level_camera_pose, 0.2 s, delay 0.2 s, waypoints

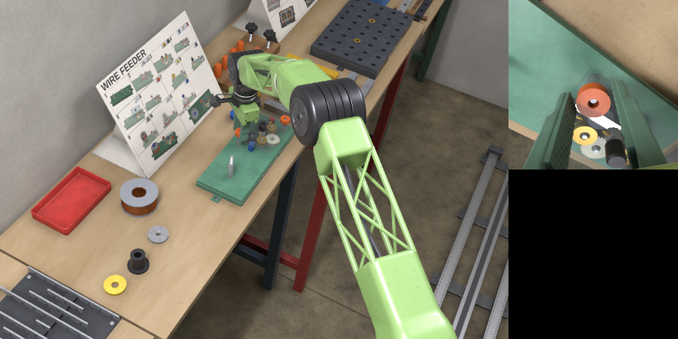R 80 1291 1364, 0 100 0, -39 0 92, 36. Base. Camera 1352, 7 72 69, 100 -9 0
R520823591500600500461500592036 B500500500

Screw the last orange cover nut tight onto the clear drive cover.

R520823591500600500436500577019 B500499500
